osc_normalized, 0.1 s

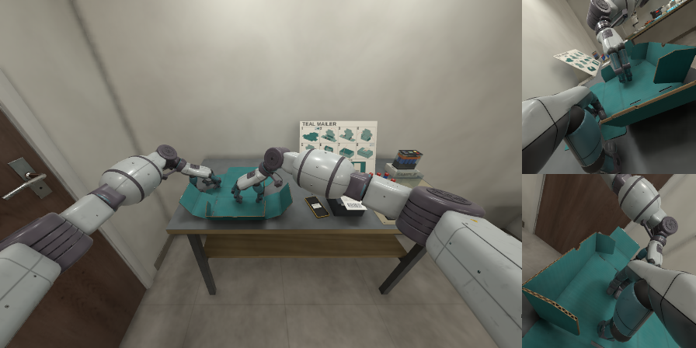R 819 53 24, 15 1 -99, 2 100 1, 59, tips 22 19 153, 30 97 154, 6 98 154. L 904 256 5, 4 -19 -98, -21 96 -19, 28, tips 25 -24 133, 25 -92 135, 8 -54 93. Base. Head 0 34. Camera 236 0 560, 83 0 -56, 0 -100 0

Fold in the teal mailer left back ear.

[0.000, 0.000, 0.000, 0.000, 0.000, 0.000, 0.01, 0.000, 0.000, 0.000, 0.000, 0.000, 0.000, 0.000, 0.000, 0.000, -0.006, -0.025, 0.000, 0.000, 0.000, 0.000, 0.53, 0.000, 0.000, 0.000, 0.000, 0.000, 0.000, 0.000, 0.000, 0.000, 0.000, 0.000, 0.000, 0.000, 0.000]
